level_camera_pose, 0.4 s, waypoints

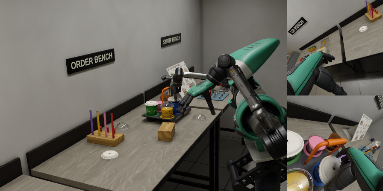R 184 603 2157, 0 100 0, -13 0 99, 63, tips 15 -7 124, 15 97 124, 6 44 68, -10 42 61, -22 40 55. L 187 385 1159, 0 100 0, 99 0 -13, 96, tips 15 12 123, 21 -106 124, 4 -106 125, -13 -107 122, -28 -104 102. Base. Camera 751, -1 26 97, 100 5 0
R546651789500600500487500599063t500500500i500500500m500500500r500500500l500500500 L547596540500600500599500487096t500500500i500500500m500500500r500500500l500500500 B500500500

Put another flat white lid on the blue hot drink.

R545654789500600500487501599048t500507501i500493501
